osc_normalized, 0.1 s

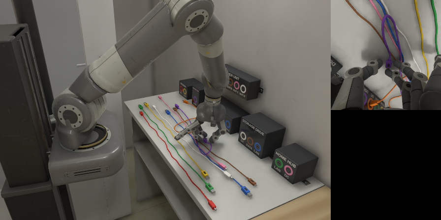R 526 147 26, 0 8 -100, -93 35 3, 28, tips 0 -20 175, 30 124 157, 0 31 178, -30 8 176. Camera 123 -699 648, 22 85 -47, 97 -25 0

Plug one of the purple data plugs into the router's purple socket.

[0.001, 0.000, -0.004, 0.035, -0.006, 0.009, 0.65, 0.000, 0.000, 0.000, 0.000, 0.000, 0.000, 0.000, 0.000, 0.000, 0.000, 0.000, 0.000]
